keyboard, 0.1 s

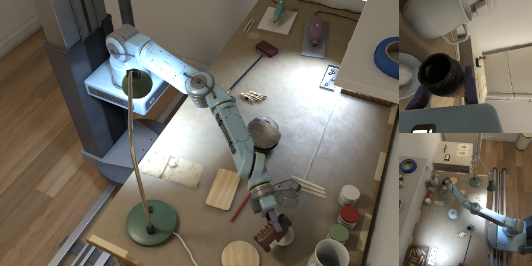R 195 979 500, 31 22 -92, -7 -96 -26, 56. Base. Camera 1100, -1 76 65, 100 2 0

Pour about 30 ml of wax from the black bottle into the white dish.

> d1 w1 k1 j1 x6
